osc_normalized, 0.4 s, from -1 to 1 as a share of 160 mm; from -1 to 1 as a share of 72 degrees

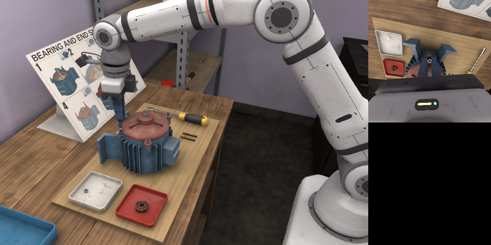R 671 99 154, 0 0 -100, 39 -92 0, 9. Camera 227 622 602, 35 -74 -57, -89 -46 5

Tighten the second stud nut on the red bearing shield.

[0.000, 0.000, 0.000, -0.004, -0.002, -0.698, 1.00]
